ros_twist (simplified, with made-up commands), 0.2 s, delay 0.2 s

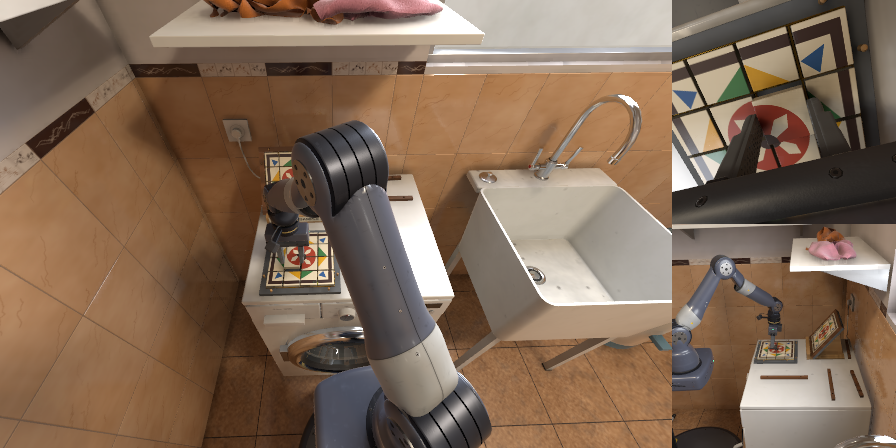R 483 221 53, -10 0 -99, 7 100 0, 44. Base. Camera 19 146 711, 66 -7 -75, -11 -99 0

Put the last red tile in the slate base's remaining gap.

twist: {linear: {x: 0.002, y: 0.002, z: -0.023}, angular: {x: 0.00, y: 0.00, z: 0.00}}
gripper: {position: 0.039}
cmd_vel: {linear: {x: 0.000, y: 0.000}, angular: {z: 0.00}}
